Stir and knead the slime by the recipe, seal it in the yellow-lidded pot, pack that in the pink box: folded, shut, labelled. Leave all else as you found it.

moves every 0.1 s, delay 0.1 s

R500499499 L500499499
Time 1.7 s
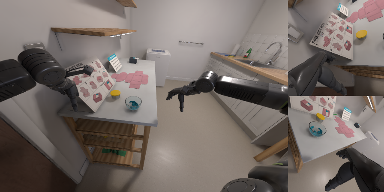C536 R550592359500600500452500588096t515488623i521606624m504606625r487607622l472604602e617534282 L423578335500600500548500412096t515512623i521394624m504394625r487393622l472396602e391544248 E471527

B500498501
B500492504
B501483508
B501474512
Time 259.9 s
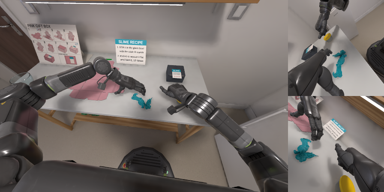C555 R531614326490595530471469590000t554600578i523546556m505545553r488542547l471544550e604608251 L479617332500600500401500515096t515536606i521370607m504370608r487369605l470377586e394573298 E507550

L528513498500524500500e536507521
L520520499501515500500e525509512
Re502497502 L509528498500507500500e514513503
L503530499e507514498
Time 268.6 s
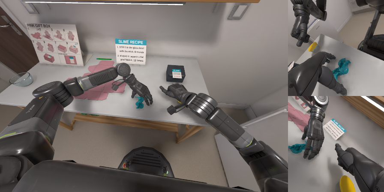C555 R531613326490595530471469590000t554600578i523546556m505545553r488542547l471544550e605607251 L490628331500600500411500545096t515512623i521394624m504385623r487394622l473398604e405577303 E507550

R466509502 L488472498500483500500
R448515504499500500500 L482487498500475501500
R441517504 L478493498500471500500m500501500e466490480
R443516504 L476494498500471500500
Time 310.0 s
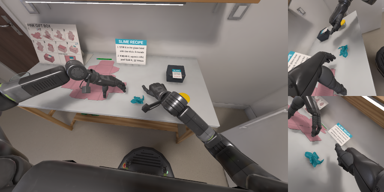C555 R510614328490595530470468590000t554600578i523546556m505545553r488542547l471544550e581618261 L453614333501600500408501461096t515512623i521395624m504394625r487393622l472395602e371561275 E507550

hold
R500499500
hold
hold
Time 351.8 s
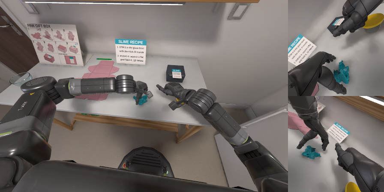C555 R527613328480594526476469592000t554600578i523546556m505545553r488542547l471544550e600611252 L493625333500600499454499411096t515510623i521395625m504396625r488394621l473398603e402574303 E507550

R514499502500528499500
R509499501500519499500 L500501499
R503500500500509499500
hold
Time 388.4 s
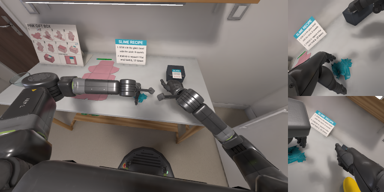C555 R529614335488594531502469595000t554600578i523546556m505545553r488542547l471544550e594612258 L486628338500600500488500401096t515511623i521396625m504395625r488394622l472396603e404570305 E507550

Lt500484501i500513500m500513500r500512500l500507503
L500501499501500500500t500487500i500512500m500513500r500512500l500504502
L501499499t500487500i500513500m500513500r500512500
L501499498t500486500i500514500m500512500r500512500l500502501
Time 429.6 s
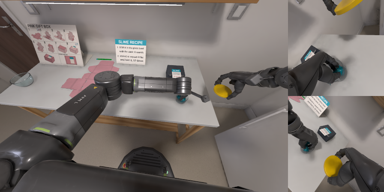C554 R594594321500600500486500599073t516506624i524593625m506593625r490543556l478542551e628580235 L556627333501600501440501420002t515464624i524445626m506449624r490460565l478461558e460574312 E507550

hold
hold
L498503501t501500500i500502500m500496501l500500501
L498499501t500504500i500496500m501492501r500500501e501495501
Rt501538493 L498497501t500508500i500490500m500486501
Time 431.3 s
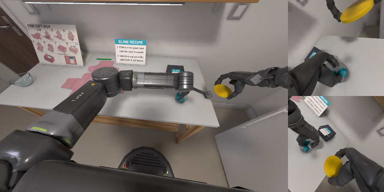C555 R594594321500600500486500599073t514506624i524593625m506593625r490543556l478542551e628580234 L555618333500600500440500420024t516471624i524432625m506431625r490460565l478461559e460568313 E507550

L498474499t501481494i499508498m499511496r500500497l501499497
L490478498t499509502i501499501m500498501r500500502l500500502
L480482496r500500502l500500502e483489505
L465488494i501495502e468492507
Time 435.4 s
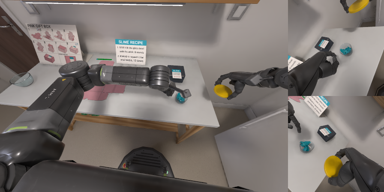C555 R594594321500600500486500599073t513505624i523593626m506593625r490543556l478542551e628580234 L530612322495600493440491420000t533422595i529390621m505460564r490463559l478463555e439567316 E507550

L511513500e514504500
L512507503
L512506504
L510509502
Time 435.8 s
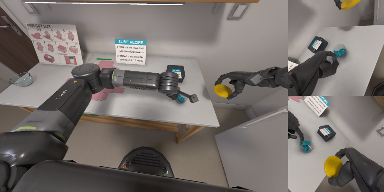C555 R594594321500600500486500599073t514505624i523593626m506593625r490543556l478542551e628580234 L535618322494599492440490420000t532422595i529390621m505460564r490463559l478463555e445568315 E507550

L505512501
L502515500
L500517500
L502511500
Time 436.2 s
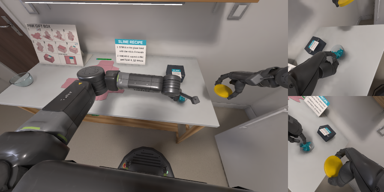C555 R594594321500600500486500599073t514505624i523593626m506593625r490543556l478542551e628580234 L538624323494599492440490420000t532422595i529390621m505460564r490463559l478463555e446572314 E507550

L505500502i500500501
L505487501
L503474501
L498466500i500501500e500480504
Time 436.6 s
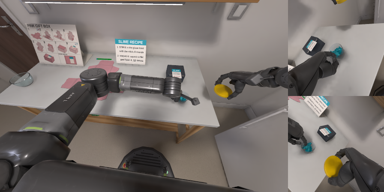C555 R594594321500600500486500599073t514505624i523593626m506593625r490543556l478542551e628580234 L539622323494599492440490420000t532422595i529390622m505460564r490463559l478463555e448570314 E507550

Rt505538493 L492465498e495479504
L477469496e481483504
L459473494e463487503
L445477493e450489500
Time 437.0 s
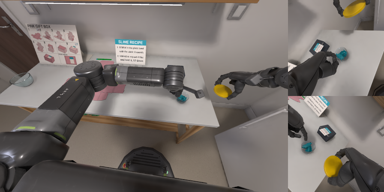C555 R594594321500600500486500599073t516505624i523593626m506593625r490543556l478542551e628580234 L533609323494600492440490420000t532422595i529391622m505460564r490463559l478463555e439563316 E507550

L441477492e445489496
L454483493e458491494
L477491496
L494497498
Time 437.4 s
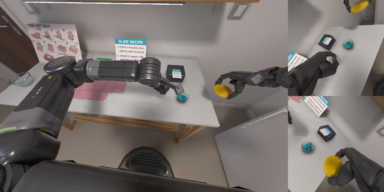C555 R594594321500600500486500599073t516505624i523593626m506593625r490543556l478542551e628580234 L514602320494600492440491420000t532422595i529391622m505460564r490463559l478463555e423559314 E507550

hold
Rt502538493i499478500
hold
R494499500 L494498500
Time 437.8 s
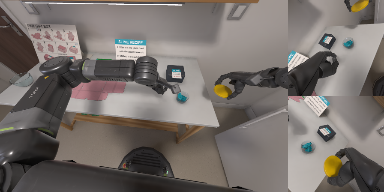C555 R594594321500600500486500599073t516505624i524593626m506593625r490543556l478542551e628580234 L513602320494599492440490420000t532422595i529391622m505460564r490463559l478463555e423559314 E507550

R477506506 L478495504502500498500
R458513512 L459490509504500497500
R445516516 L447488512505500496500
R444516517 L445488512505500496500
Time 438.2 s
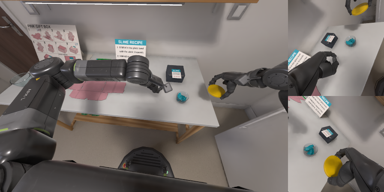C555 R583598325500600500486500599073t515505624i524593626m506593625r490543556l478542551e622587244 L502599323496600496440495420000t532422595i529391622m505460564r490463559l478463555e406559309 E507550

R445516516 L447489512504500496500
R449517514 L448489511504500497500e446494463
R459521511 L448491510504500497500e450493459
R472524508 L447495509504500498500
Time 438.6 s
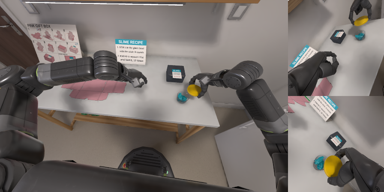C555 R562605331500600500486500599073t515505624i524593626m506593625r490543556l478542551e612595258 L481595328502600502440503420000t532422595i529391622m505460564r490463559l478463555e385557294 E507550

R486529503 L447499508502500498500
R495529500 L447501507501500499500
R500522499 L447503507501500499500
R501511499 L451504506502500499500
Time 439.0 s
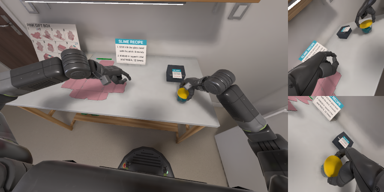C555 R556617333500600500486500599073t515505624i524593626m506593625r490543556l478542551e609600256 L459595332504600506440507420000t532422595i529391622m505460564r490463559l478463555e370556274 E507550

R501506500t501538493 L468502504
R501506500
R501506500
R501506499
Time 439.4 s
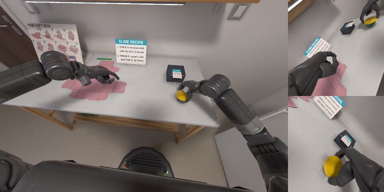C555 R557620333500600500486500599073t514505624i524593626m506593625r490543556l478542551e610601254 L448596333505600507440509420000t532422595i529391622m505460564r490463559l478463555e367555267 E507550

R501504499
hold
hold
hold
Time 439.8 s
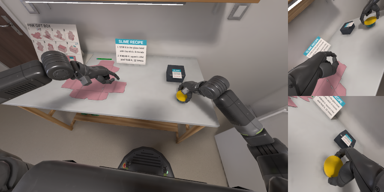C555 R557621333500600501486499599073t514505624i525593626m506593625r490543556l478542551e609602254 L448596333505600507440509420000t532422595i529391622m505460564r490463559l478463555e367555267 E507550

hold
Rt504538493i497478499m500482499
L502499500
L503500500
hold
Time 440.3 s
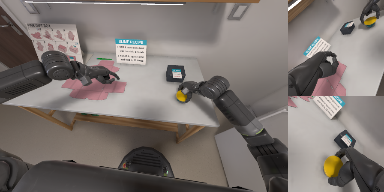C555 R557621333500600501486499599073t514505624i524593625m506593625r490543556l478542551e609602254 L449596333505600507440509420000t532422595i529391622m505460564r490463559l478463555e367555267 E507550

hold
L501499500
hold
Rt505538493
R501500500500500500500
hold
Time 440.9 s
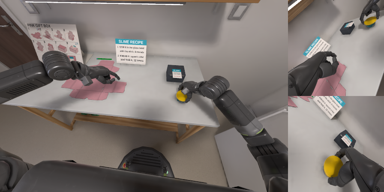C555 R557621333500600502486498599073t515505624i524593625m506593625r490543556l478542551e609601254 L449596333505600507440509420000t532422595i529391622m505460564r490463559l478463555e367555267 E507550

hold
hold
R500499500500500500500
hold
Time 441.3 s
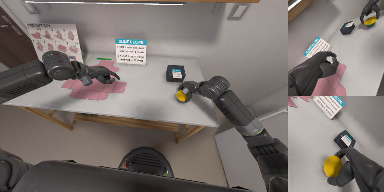C555 R557620333500600502486498599073t516505624i524593625m506592625r490543556l478542551e609601254 L449596333505600507440509420000t532422595i529391622m505460564r490463559l478463555e367555267 E507550

hold
R501500499
Rt502533495i498482500m501485499
Rt501514500i499492501m500494500
Rt500499500i500501500m500500501
Rt500499500i500501500m500501500
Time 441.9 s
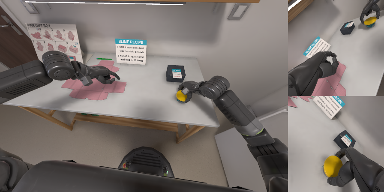C555 R557620333500600502486498599075t516504624i524594625m505593626r490543556l478542551e609601254 L449596333505600507440509420000t532422595i529391622m505460564r490463559l478463555e367555267 E507550

Rt500499500i500502500m500502500
Rt500499500i500502500m500502500
Rt500496500i500504500m500504500
R500499500t500489500i500509500m500509500r500498503l500500503
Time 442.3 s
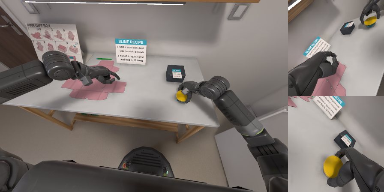C555 R557621333500600502486498599080t515501624i524597625m505596626r490543556l478542551e609601254 L449596333505600507440509420000t532422595i529391622m505460564r490463559l478463555e367555267 E507550

Ri500508499m501509500r500498506l500499504
Rt500494500i500504500m501505500r500499505l501497506
Ri500499501m501500500r500500503l501499503
Rt500501500i500497501m500497499r500500502l500500502
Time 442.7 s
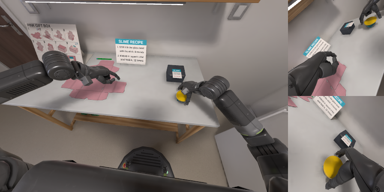C555 R557621333500600502486498599096t515491624i524604625m506604626r490541561l478540556e609601254 L449596333505600507440509420000t532422595i529391622m505460564r490463559l478463555e367555267 E507550

Ri500496500r500500502l500500502
R500496501499500500500t500501500i500498500r500500502
R500492502r500500502
R499488503499500500500r500500502
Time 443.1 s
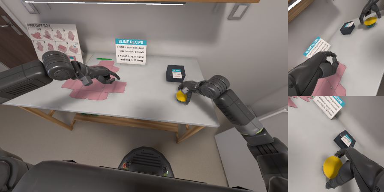C555 R556619334500600501486499599093t515493624i524601625m506601625r490541564l478540558e609601255 L449596333505600507440509420000t532422595i529391622m505460564r490463559l478463555e367555267 E507550

R499486504l501500501
R499489503r500500502
hold
Rl500499501
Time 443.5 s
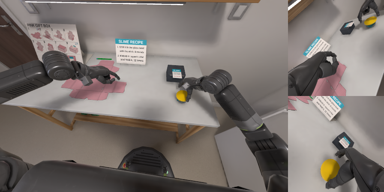C555 R556615335500600500486500599093t515493624i524601625m506601625r490541566l479539560e608600258 L449596333505600507440509420000t532422595i529391622m505460564r490463559l478463555e367555267 E507550

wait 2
R501499500
Rt500505500i500495500m500495500
R503499500500500501500t500511500i500489500m500489500
Rt500513500i500488500m500487500
R503499499t500512500i500488500m500487500
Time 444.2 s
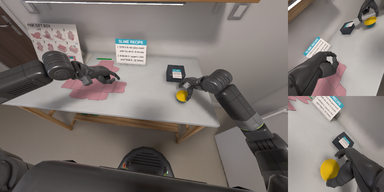C555 R557615335499600500486500599074t516502624i524591625m506591625r490541566l478539560e609600258 L449596333505600507440509420000t532422595i529391622m505460564r490463559l478463555e367555267 E507550

Rt499513500i500488500m500488500
Rt500507500i500497500m500497500r500500499
Rt500501500i500499500m500499500r500499500
Rt500503500i500497500m500496500
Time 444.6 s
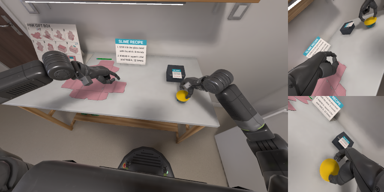C555 R557615335499600500486500599056t515512624i524583625m506583625r490540566l478539560e609600257 L449596333505600507440509420000t532422595i529391622m505460564r490463559l478463555e367555267 E507550

Rt500511499i499492499m500493499r500500499l501500499
Rt499500500i500499500m500499500r500501500l501500500
Rt500503500i500498500m500498500
Rt500497501i500501501m500500501r500500501
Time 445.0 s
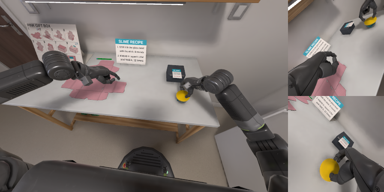C555 R557615335500600500486500599049t515516624i523579625m506579625r490541566l479539560e609600257 L449596333505600507440509420000t532422595i529391622m505460564r490463559l478463555e367555267 E507550

R500501500t500499500i500499500
R500504500t500499500
R500507499
R500508499
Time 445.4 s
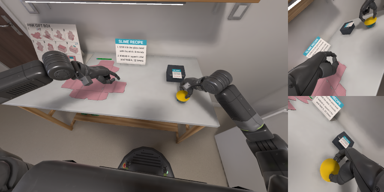C555 R557617335500600501486499599048t515515625i523578625m506578625r490540567l479539560e609600257 L449596333505600507440509420000t532422595i529391622m505460564r490463559l478463555e367555267 E507550

R501509499m500501500
R501512498
R501514498
Rt501501500m500502502
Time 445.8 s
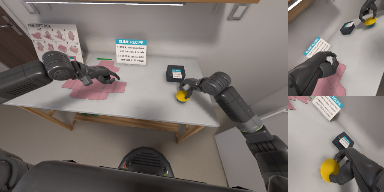C554 R557617336500600502486498599048t514515624i523578625m506577624r490540567l479539560e609601257 L449596334505600507440509420000t532422595i529391622m505460564r490463559l478463555e367556268 E507550

hold
Rm501502503
hold
Rm501503503
Rt502502500m501503503
Rm501504504
R501514498497500501500
R501513498
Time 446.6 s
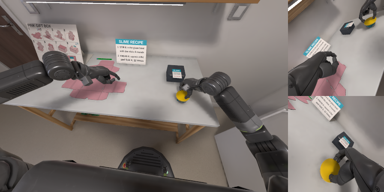C554 R557617336500600503486497599048t515514624i523578625m507577624r490540567l479539560e609601257 L449596334505600507440509420000t532422595i529391622m505460564r490463559l478463555e367556268 E507550

R501511498m500505504
R501509498t501503500
R501507498m500505504
R501506499t501502501m500505503
